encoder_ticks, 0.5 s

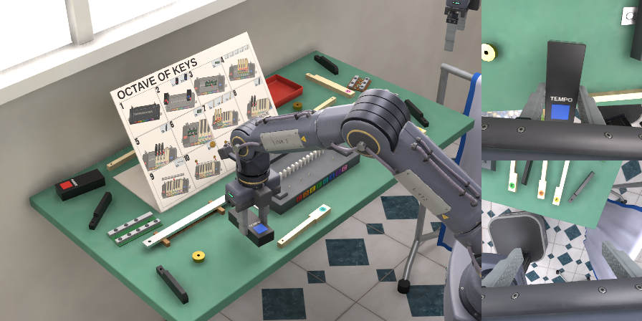R joints 25 -5 0 91 -18 86 -24, 317 -432 294, 0 0 -100, 0 -100 0, 110. L joints -10 50 -4 73 -19 61 -12, 580 155 65, 0 0 -100, -48 -88 0, 41. Torso joints 470. Base. Camera 55 1269 1132, 36 -72 -59, -90 -43 -2
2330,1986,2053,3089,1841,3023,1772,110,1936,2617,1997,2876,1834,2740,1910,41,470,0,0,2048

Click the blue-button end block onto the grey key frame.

2330,1987,2054,3088,1841,3023,1772,110,1742,2545,1982,3023,1855,2719,2192,30,469,0,0,2048
